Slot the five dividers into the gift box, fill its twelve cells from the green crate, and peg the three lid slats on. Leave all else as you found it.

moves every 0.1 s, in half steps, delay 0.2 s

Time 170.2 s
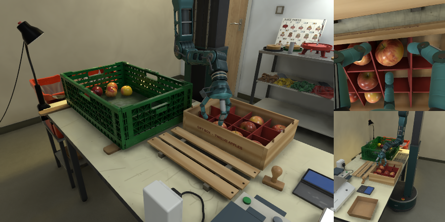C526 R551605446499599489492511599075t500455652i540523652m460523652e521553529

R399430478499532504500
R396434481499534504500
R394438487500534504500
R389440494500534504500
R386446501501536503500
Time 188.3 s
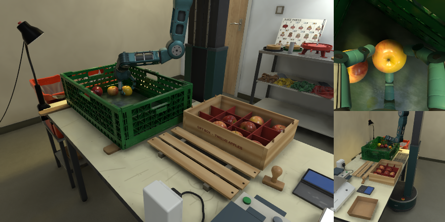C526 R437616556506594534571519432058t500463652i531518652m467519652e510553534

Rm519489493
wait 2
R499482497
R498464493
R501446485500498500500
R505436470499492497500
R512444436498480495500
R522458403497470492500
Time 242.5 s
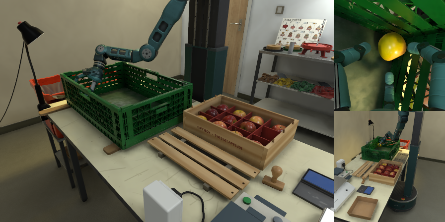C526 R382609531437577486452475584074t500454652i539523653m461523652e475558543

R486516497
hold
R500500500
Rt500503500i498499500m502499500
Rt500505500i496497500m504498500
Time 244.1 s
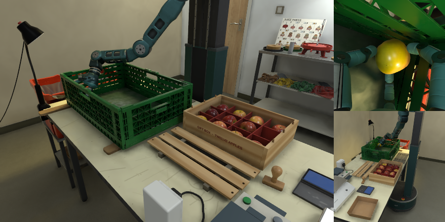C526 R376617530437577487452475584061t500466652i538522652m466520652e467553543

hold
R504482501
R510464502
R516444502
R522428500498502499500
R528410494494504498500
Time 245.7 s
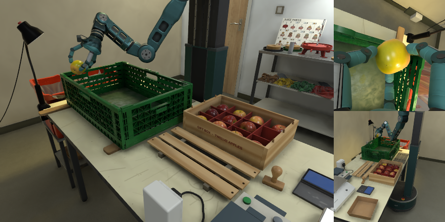C526 R395566503442579480452486587060t500467652i537521652m466520652e472557533

R536496379504480491500
R544500380505478491500
R551502384506478490500
R558502387505480491500
R565502392505480493500
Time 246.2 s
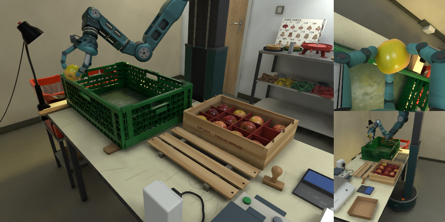C526 R402563473452584475438488578060t500467652i537521652m466520652e469552516

R574500398507478494500
R578496402507478494500
R585498406505480493500
R591498413504480495500
R597498419504478495500
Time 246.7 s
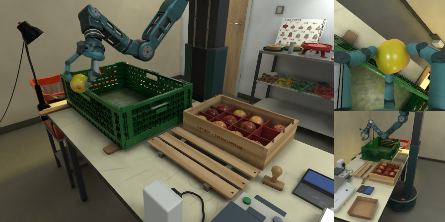C526 R423564440465590473422488561060t500467652i537521652m466520652e472547500

R603498426504478495500
R607502432504480495500
R609508439504480495500
R613512447506480496500
R616514454506482496500
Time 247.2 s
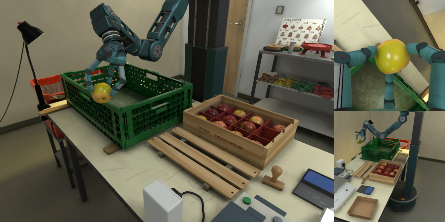C526 R450565417475592471411490544060t500467652i537521652m466520652e482545486

R619516462507482494500
R622520467507480494500t500513496i481488495m520489493
R621522474507480494500
R623522481508482495500
R623522487508484497500i481488494m520489493
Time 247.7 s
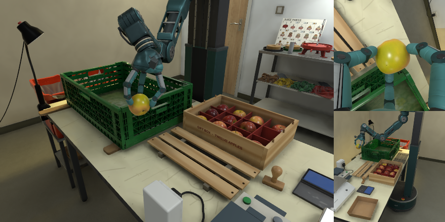C526 R483569405484595473404491527060t500467652i537521652m466520652e496545478

R622520493506484496500i481488494m520489493
R624520500506484496500i481488494m520490493
R626518507508484497500i481488494m520490493
R625514514507484498500i481488494m520490493
R624510517505484498500i481487494m520490493
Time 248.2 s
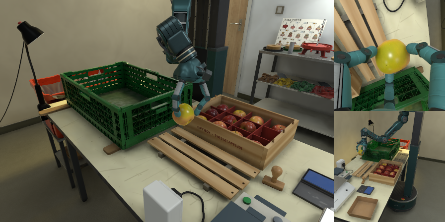C526 R517576401491597479401493510060t500467652i537521652m466520652e512546475

R624508524506486496500i481487494m520490493
R623504530506486496500i481487494m520490493
R621502536505486498500i481487494m520490493
R620500539505488498500i481487494m520490493
R620500546505488498500i481487494m520490493
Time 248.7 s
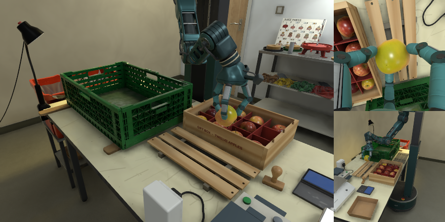C526 R552579407496599484400495496060t500467652i537521652m466520652e528546476

R616500551504486500500i481487494m520490493
R613500556503488499500i481487494m520490493
R608504559503490497500i481487494m520490493
R591524552503490497500i481487494m520490493
R567542538503492499500i481487494m520490493
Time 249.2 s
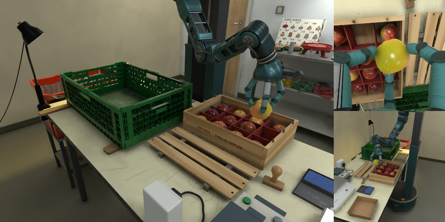C526 R582579418498599488401496485060t500467652i537521652m466520652e544545480

R536546522i481487494m520490493
R514536509i481487494m520490493
R501520503i481487494m521490493
Ri482487494m521490493
Ri482487494m521490493
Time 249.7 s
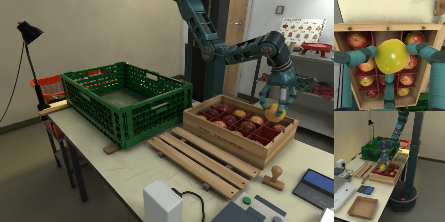C526 R601589429499599490402497478060t500467652i537521652m466519652e550547485

Ri482487494m521490493
R500502500i482487494m521490493
R500516500i482487494m521490493
R498532499i482487494m521490493
R498554499i482487494m521490493
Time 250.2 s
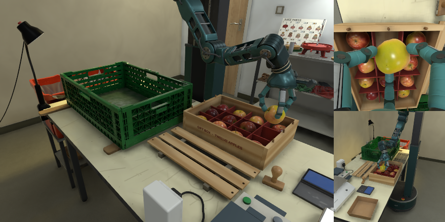C526 R601590429499599490402497478060t500467652i537521652m466519652e550547485

R498572499i482487494m521490493
R498572499i482487494m521490493
R499564497i482486494m521490493
R501548498i482486494m521490493
R500532500t500510497i486490496m516492495
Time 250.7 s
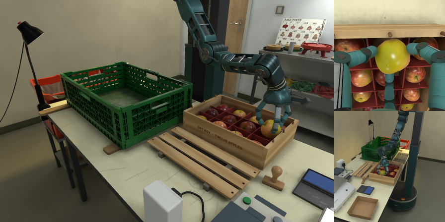C526 R601606429499600490402497478060t500467652i537521652m466519652e549548487

R499514502t500503499i495496499m505497499
Rt500499500i501500500m499500500
Rt500499500m499501500
Rt500498500i501501500m498501500
R500500500t500497500i502501500m497502500
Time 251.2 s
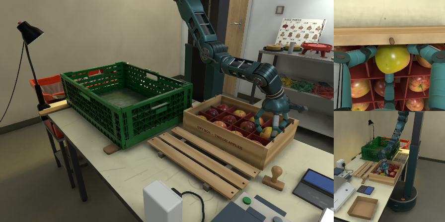C526 R601613428499599490402497478063t500465652i539522652m465520652e549548486

hold
Ri499500500m497502500
Rm496502500
hold
hold
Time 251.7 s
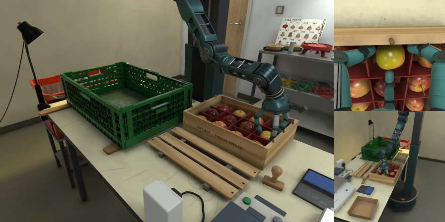C526 R601613428499599490402497478066t500463652i539523652m465520652e549548486

Rm496502501
Rm496503501
Rm495503501
hold
R497492501t500495500i502501500m493504501
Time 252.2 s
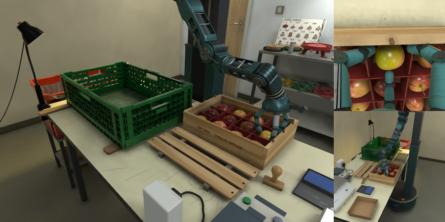C526 R601613428499599490402497478065t500462652i538522652m464521652e549548486

R497474501t500494500m492505501
R499452497496494500500t500493500i502501500m492505500
R500428489489486500500m498501500
R500426478480474501500i500500501m503498499
R500446468471460502500t500499501i499500500m504497500
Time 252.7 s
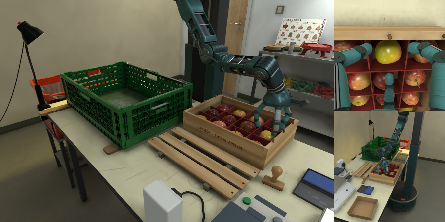C526 R601608428500599489403497477076t500457652i540523652m457525653e549549487

R501464460464452503500
R502472456462452505500
R499478457461452507500
R499482457461454507500
R499488457461454507500
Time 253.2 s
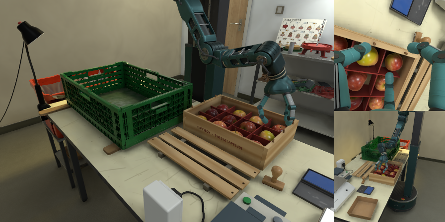C526 R601593417508591459420481443075t500454653i539523652m460523653e549548486

R497490456460454508500
R494492459462456511500
R493490463463456512500
R491488467465456512500
R491486473467456513500
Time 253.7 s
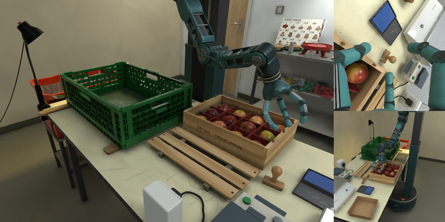C526 R600589405524572436453451427075t500454653i539523652m460523653e547549486

R488486476469458514500
R487484478468458516500
R486482480470458516500
R485482484472458517500
R483482487474460518500
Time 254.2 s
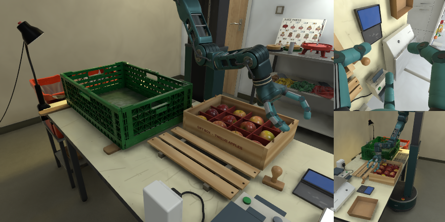C526 R598585397544556430492425434075t500454653i539523652m460523653e543550485

R481482488474460518500
R480482490474460518500
R479482492475460520500
R481482495477460521500
R478482496477460521500
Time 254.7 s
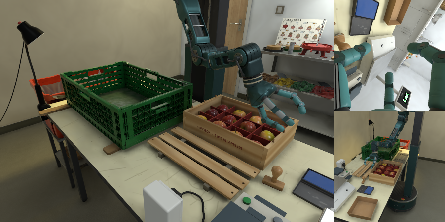C526 R593580394562549438527413459075t500454653i539523652m460523653e539550483

R475484499479460522500
R476484501478460524500
R474482501478460524500
R473482503480460524500
R471482502479460526500
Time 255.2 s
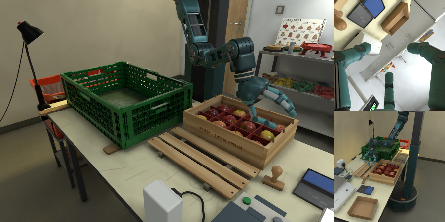C526 R587575394572552454555417494075t500454653i539523652m460523653e536548481

R469482503479458526500
R468482505480458529500
R467482507482458530500
R467482507482456531500
R467482507483456534500
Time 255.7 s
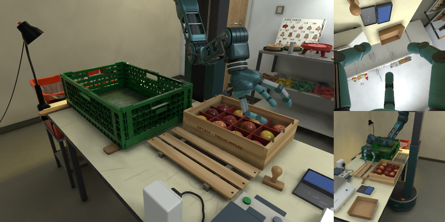C526 R578571396572564472569436533075t500454653i539523652m460523653e534546478

R465482508483456534500
R462482509485456535500
R465484508487456534500
R467486507488460532500
R474490507490468526500
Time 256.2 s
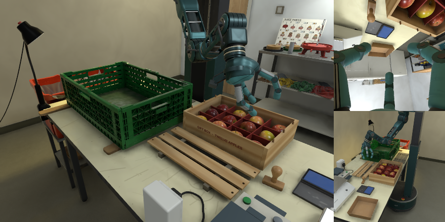C526 R569567398559580487565463567075t500454653i539523652m460523653e533544475

R481492504494478517500
R490494503496486509500
hold
hold
R500500500
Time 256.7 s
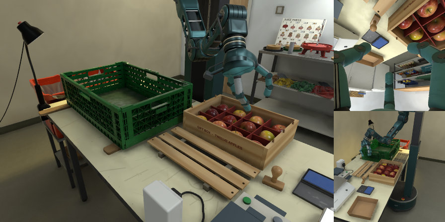C526 R563564400543590494549482585075t500454653i539523652m460523653e533542473

hold
R500496500
R500486500e501484498
R500476500e500474500
R500478500e500476500
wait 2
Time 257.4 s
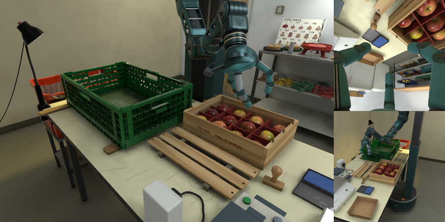C526 R563561399543590494549482585075t500454653i539523652m460523653e533539473

hold
hold
hold
hold
B499500496
B497500489
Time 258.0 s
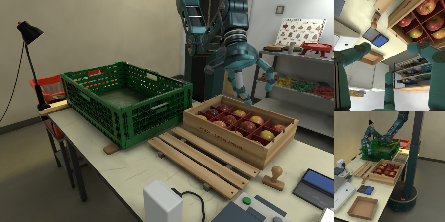C526 R563560400543590494549481585075t500454653i539523652m460523653e533538473

B495500481
R499498502 B493500475
B492500468
R497500501 B490500462
B488500455
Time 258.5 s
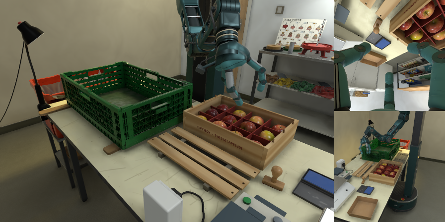C526 R555560400543590492555482582075t500454653i539523652m460523653e531538475

B486501449
B485501444
B484501440
R500498500 B482501435
B481501431
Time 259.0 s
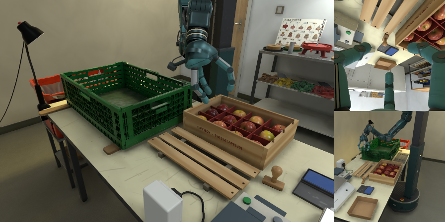C526 R532560403541590484569481570075t500454653i539523652m460523653e523538480

B480501427
R499500502 B479502423
B479502420
B478502419
B478502418
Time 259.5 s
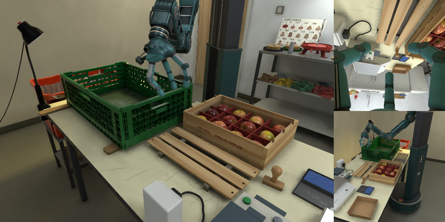C526 R504560413535590474584481551075t500454653i539523652m460523653e514538492

B477502417
B477502417
B478502418
B478502419
B478502421
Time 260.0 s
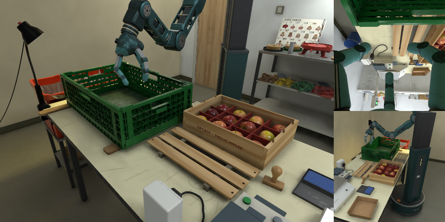C526 R474560436526590465596481522075t500454653i539523652m460523653e508538507

R500500500502500501500 B479502423
R501500498 B480502426
B480502429
B481502433
B483502438
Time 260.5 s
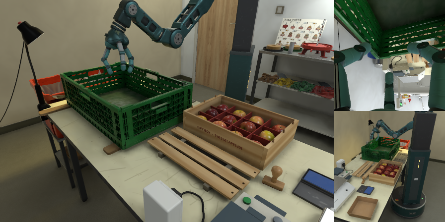C526 R451560468513590459598482489075t500454653i539523652m460523653e506538523

B484501442
R500500500 B486501447
B487501452
B489501457
B490501464
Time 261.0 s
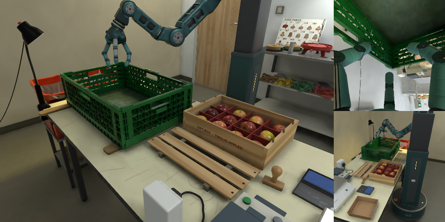C526 R442560494503590457593482468075t500454653i539523652m460523653e509538536

R501500498 B492501470
B494501477
B496501484
R498500499 B498501491
B498501497
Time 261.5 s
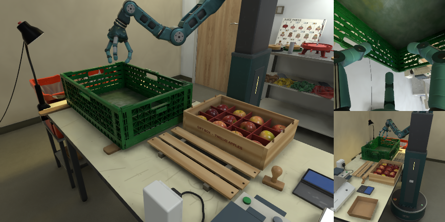C526 R440560508498590457588482457075t500454653i539523652m460523653e511538542

B491501502
B478501508
R506498496 B466500517
B455499525
B447499527
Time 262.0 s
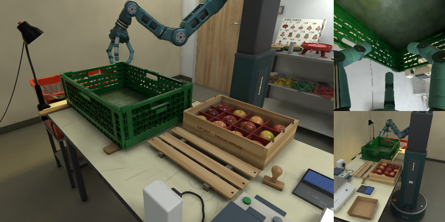C526 R442560507498590457588481456075t500454653i539523652m460523653e515538540

R504498495 B441499528
B439498529
B438498530
B440498527
B446498524
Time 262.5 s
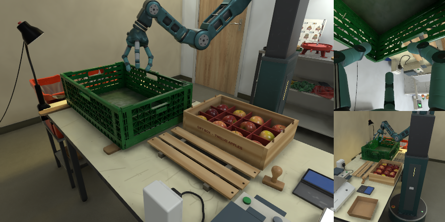C526 R472560470501590457592482465075t500454653i539523652m460523653e537538513

B454498521
B464498516
B475499510
R493502506 B488499504
B498499504
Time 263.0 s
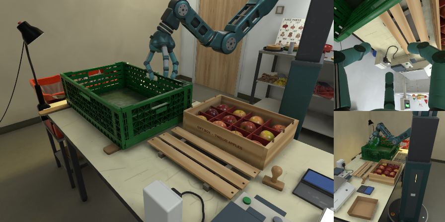C526 R497559443504590458594482472075t500454653i539523652m460523653e560538490

B505499512
B509499525
B511499539
R501500496 B514499550
B516500560
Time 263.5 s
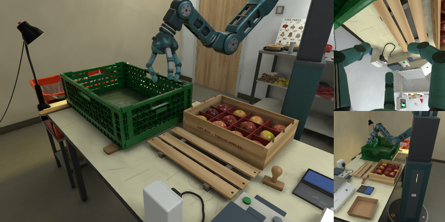C526 R499560438507590457595482476075t500454653i539523652m460523653e562538486

R501500498 B518500568
B520500573
B521500576
B521501579
B521501578
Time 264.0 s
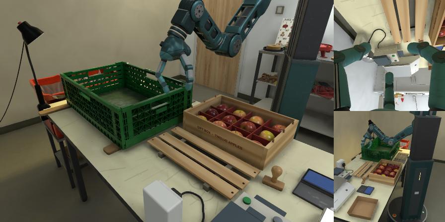C526 R512560410517590460598482501075t500454653i539523652m460523653e560538474

R503500499 B520501573
B518500567
B516500559
R499500502 B513500549
B510500538
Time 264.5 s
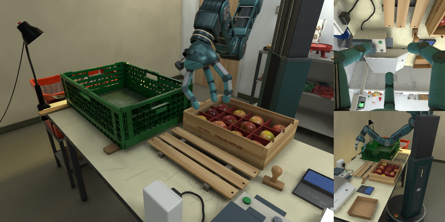C526 R532560386527590466595482526075t500454653i539523652m460523653e562538460

B506500524
R499498502 B503500510
hold
R499498502
hold
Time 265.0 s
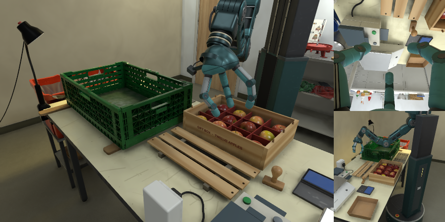C526 R541560378530590469592482536075t500454653i539523652m460523653e564538454

hold
hold
hold
hold
R493512506503496503500
R485528511505492508500
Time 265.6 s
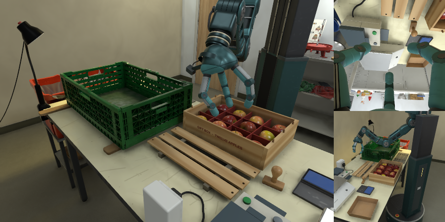C526 R541560378530590469592482535075t500454653i539523652m460523653e564538454

R474548518509486514500
R464564522513482518500
R460574527514478520500
R459576529515476523500
R460576532515476523500
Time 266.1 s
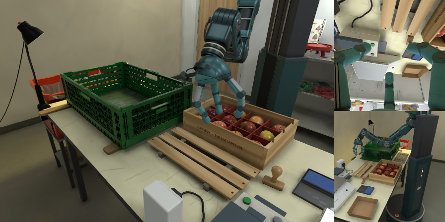C526 R535570382524595478589487543075t500454653i539523652m460523653e564540456

R460576532515476523500
R463578531513476522500
R468580526511478521500
R483586517508486514500
R493586506502494505500
